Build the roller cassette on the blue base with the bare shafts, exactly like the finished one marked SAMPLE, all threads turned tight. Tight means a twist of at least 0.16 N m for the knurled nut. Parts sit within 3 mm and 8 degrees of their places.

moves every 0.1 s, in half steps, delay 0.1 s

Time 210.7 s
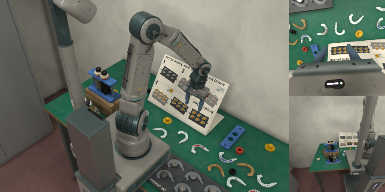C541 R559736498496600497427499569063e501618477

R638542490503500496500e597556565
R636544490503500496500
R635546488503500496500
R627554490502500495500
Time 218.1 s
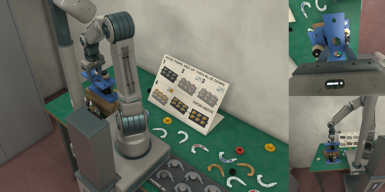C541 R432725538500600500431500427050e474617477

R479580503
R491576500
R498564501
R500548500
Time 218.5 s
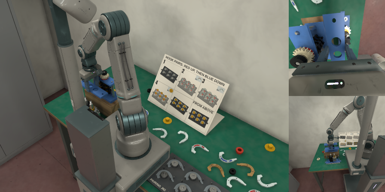C541 R429739538499600500433500426050e471620486

R500526500
hold
hold
hold
R487498484
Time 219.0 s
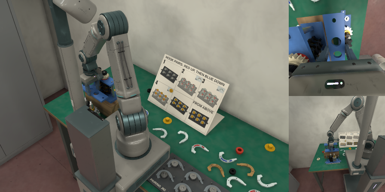C541 R429744538499600501433500426050e469622490

R474500469499500498500
R464506456501498497500
R466514459e473502488
R478528473e472508504
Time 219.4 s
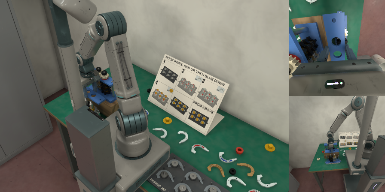C541 R425744533500600501433500426050e467621489

R492542489
R499548498
R501544502
R500534500
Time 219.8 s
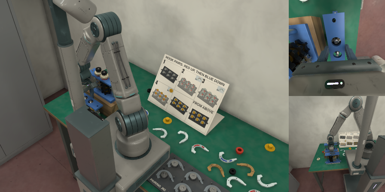C541 R422752530500600501434501425050e462624492

R502526499
R502522499
R502516499
R502510499
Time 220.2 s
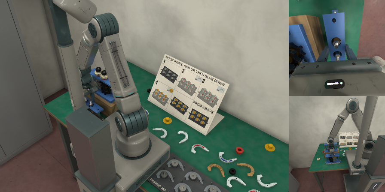C541 R422758530500600501433501425050e459627495

hold
hold
hold
R502500499499500498510
R502500499499500498506
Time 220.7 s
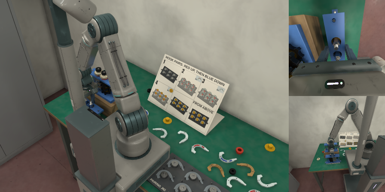C541 R422759530500600501434501425050e458627496

hold
hold
hold
hold
R500478500
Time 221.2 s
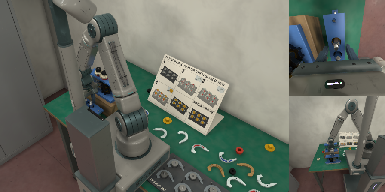C541 R422760530501600501434501425056e458627496

R495456503500502500500
R478436521501514502500
R456438545500526500500
R431458570500538500500
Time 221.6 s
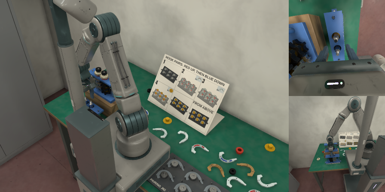C541 R420750533500600501429501429056e460625493

R418484584498546501494
R414500593498552501500
R420502599500556500500
R434506605500560500500
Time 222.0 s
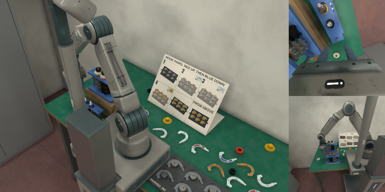C541 R404747550501600500410500456050e453631499

R455510609501564502500
R489516613501566502500
R520520612501566502500
R555526604501564502500
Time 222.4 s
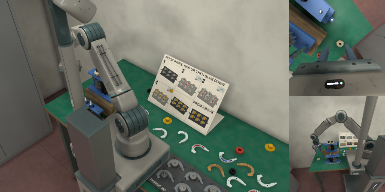C541 R397749571501600499400501498050e443644510

R575528596501560502500
R591530587503554501500
R596530580503550501500
R591540571501546502500
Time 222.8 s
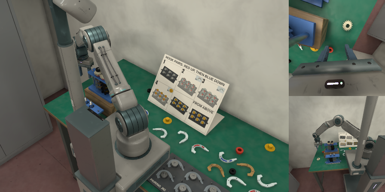C541 R412755590500600500407500538050e446652520

R582550562500540500500
R556566544500528500500
R532574526500516500500
R512566509
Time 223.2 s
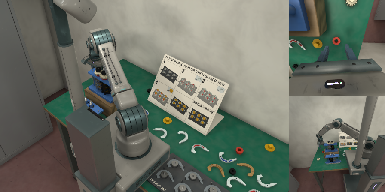C541 R427766601500600500420500559050e451661528

R502546504
R499524498
hold
hold
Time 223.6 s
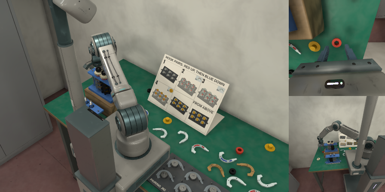C541 R427775602499600500420500561050e450667532

hold
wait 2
R500522500
R499542498
R499552498
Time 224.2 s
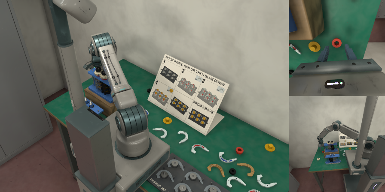C541 R427777601500600500420500560050e450669533

R500542500502498499500
R500524500
R500510500
hold
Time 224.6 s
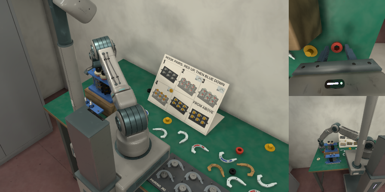C541 R427784601500600500420500560050e449673534

R502500499500500500460
R502500499500500500460
R500500500500500500460
R500500500500500500490
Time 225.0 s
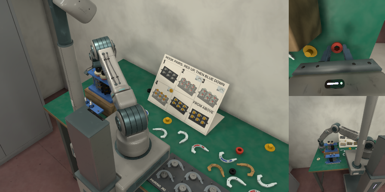C541 R427784602500600501420500560036e449673534

R500500500500500500490
R500500500500500500490
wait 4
R499478498
R492452493
R468428479500502500500
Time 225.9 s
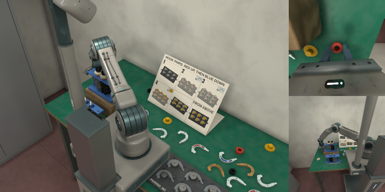C541 R427782602500600501420500560036e449672534

R439420460
R419418448
R411420442500502500500
R410424440498504501500
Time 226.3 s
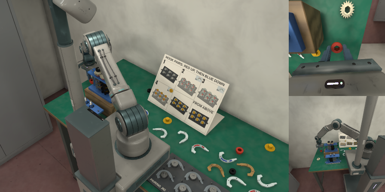C541 R415766594500600501420500561036e445662526

R412424439498504501500
R420424432500504500500
R433424418500504500500
R460430401500504500500
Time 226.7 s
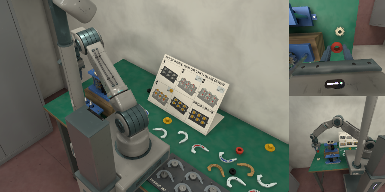C541 R398751581500600501422499563036e438652515

R490440389497504499500e507426417
R526458385497504499500
R552474387500504500500
R576488392500504500500
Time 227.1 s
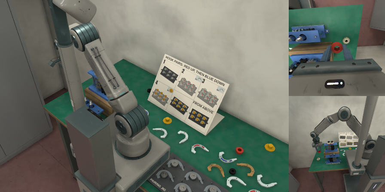C541 R399740557500600501424499565036e442634495

R586496398
R583502409497504499500
R570506423
R548512446499502498500
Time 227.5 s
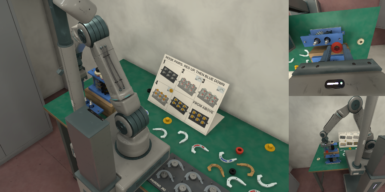C541 R413740540499600501426499567036e451625486

R527518469
R509514488
R504508498
hold
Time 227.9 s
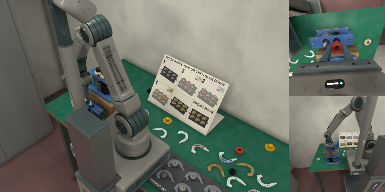C541 R417743534500600500426500567036e454622482

hold
hold
R500516500
R502534499500498500500
R502542499
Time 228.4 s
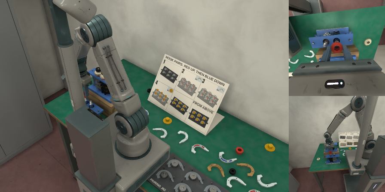C541 R418745534500600500426500567036e453624484

R500538500
R500534500
R500532500
R500530500
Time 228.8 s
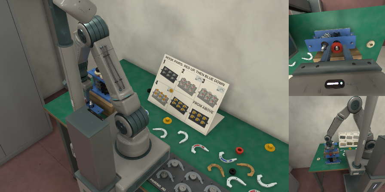C541 R418752534500600500425500566036e450626488

R502528499502500499500
R502518499
hold
hold
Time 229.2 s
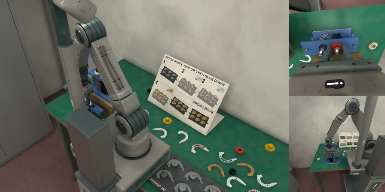C541 R418757534501600501425500566036e448628489

hold
hold
R500500500500500500510
R500500500500500500507
hold
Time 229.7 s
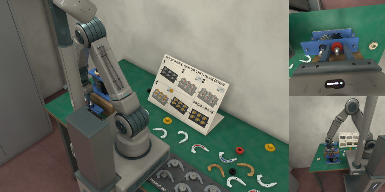C541 R418757534501600501425500566046e448628489

hold
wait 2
R500476500
R502448499
R510416497
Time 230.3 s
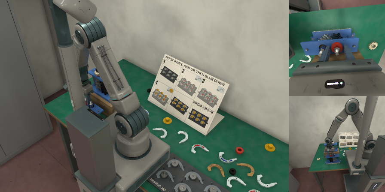C541 R418756534501600501425500566043e448628489

R523400492498498501500
R549398485496494502500
R576408477496490502508
R599422469496488502500
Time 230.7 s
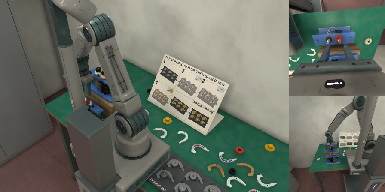C541 R424735532500600500424500565043e464618475

R609432465496488502500
R612438464496486502500
R614440463496486500500
R616444462496486500500
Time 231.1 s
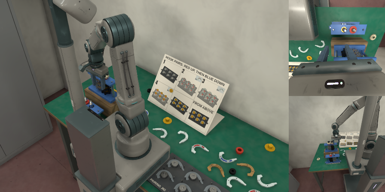C541 R443723526498600498419499559051e478614463

R619450462494486501500
R622462461495486503500e564504426
R624474460494484501500e558508432
R627492458496484500500
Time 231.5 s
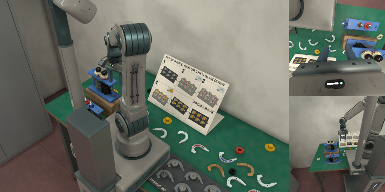C541 R466713519496600495414499550051e491613447

R628506459496484500500
R627520460496486500500
R625534461494486501500
R621546463496486500500e504500503
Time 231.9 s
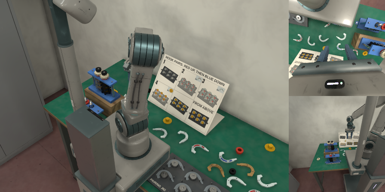C541 R491713510495600492409499541051e499615436

R619554462495486498500e500496521
R619556462495486498500
R619556462495486498500
R610554467496486500500
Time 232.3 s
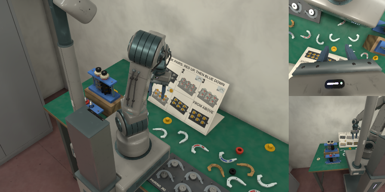C541 R517724501495599488405499531051e497614443

R604550468497488499500
R598546471496488497500e443504659
R597542472497488495500e464518663
R596544470495490496500e502530649
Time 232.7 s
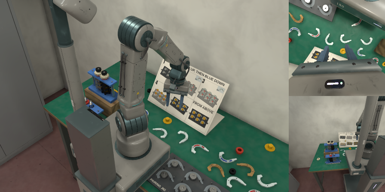C541 R535732496495599485403498524051e490613462

R604548468496488497500e541540628
R612554464495488498500e572550611
R619556462495486498500e593554591
R620554461495486498500e604556569
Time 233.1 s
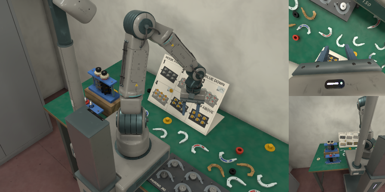C541 R555742489497598482401499516051e496621490

R619554460497486499500e608558551
R618554461497486499500e608562534
R619556462496486497500e608564523
R619554464495486498500
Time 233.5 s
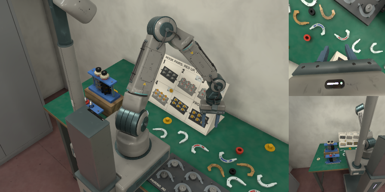C541 R578753481498598479400499507051e517633501

R619554464495486498500
R617554463495486498500
R607552466496486497500
R594548471496488497500
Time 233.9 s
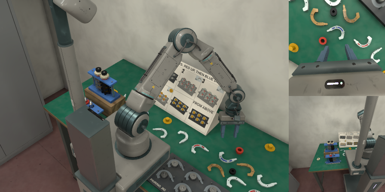C541 R601764474499597475400499497051e538647502

R566540482498492496500e550552495
R538534491
R515520499
R504508500499498498500
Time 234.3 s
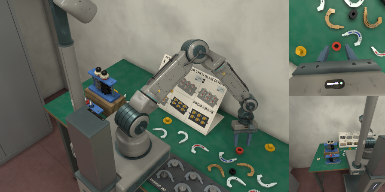C541 R615773469501597474400499491051e550658500

hold
hold
hold
R498522501
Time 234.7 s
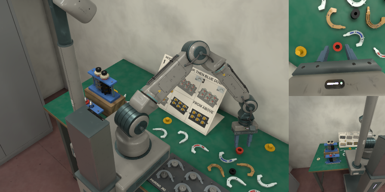C541 R616774469502596474400500491051e550658500

R496542502502498499500
R498552501
R499542498
R499524498
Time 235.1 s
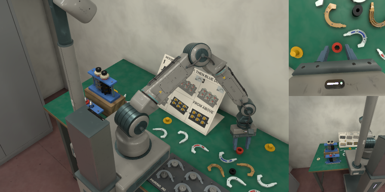C541 R615780469503597474401500490051e553662500

hold
hold
R501500502500500500460
R501500502500500500460
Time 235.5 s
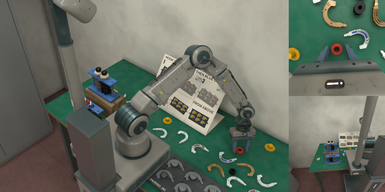C541 R615783469503597474401500490051e554663500

R500502500500500500460
R500500500500500500490
R500500500500500500490
R500500500500500500490
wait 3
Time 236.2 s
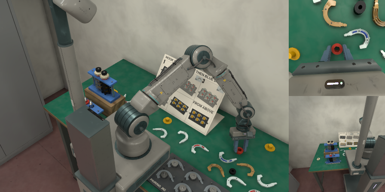C541 R615784469503597474401500490036e554664500

hold
R496476502
R488452507
R456438524e448446517
R420440541e425438530
R394446556e407434535
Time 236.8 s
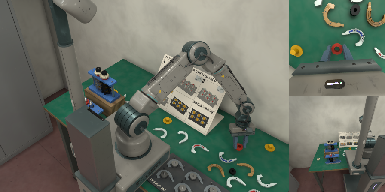C541 R612776471503597475401501490036e549657501

R386448558e400436530
R384452559499502503500e397440524
R385452561e393444517
R385452561e389446510
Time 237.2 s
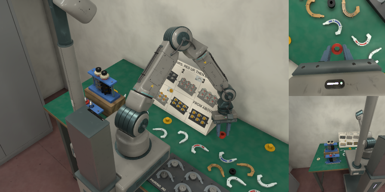C541 R590766482503597475401501490036e529644507

R384452559500502500500e387448502
R384452559e389452493
R382452560e390456483
R383454562e393460472
